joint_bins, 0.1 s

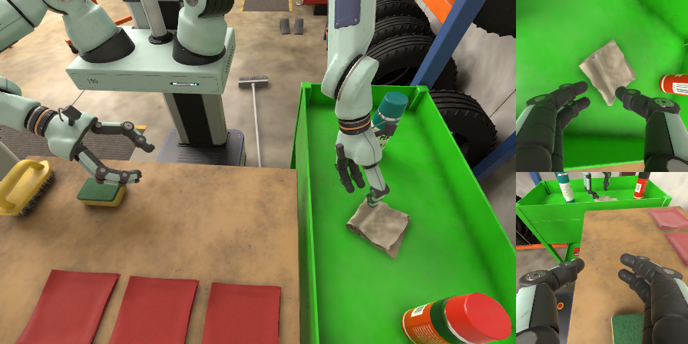R joints 41 88 77 116 111 -51 -91, 520 110 897, 2 82 -57, 99 -8 -8, 60, tips 0 -42 177, 15 41 178, -15 41 178. L joints 51 31 17 105 106 -31 59, 531 652 835, 27 33 -91, 87 32 37, 45, tips 0 34 177, 15 -33 178, -15 -33 178. Torso joints 491. Camera 872 433 1345, -60 -6 -80, -8 100 -2

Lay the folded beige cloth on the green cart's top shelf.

128 128 128 128 128 128 128 101 128 128 128 128 128 128 128 128 128 133 129 134 125 136 127 106 74 128 128 128 128 128 128 128 128 128 128
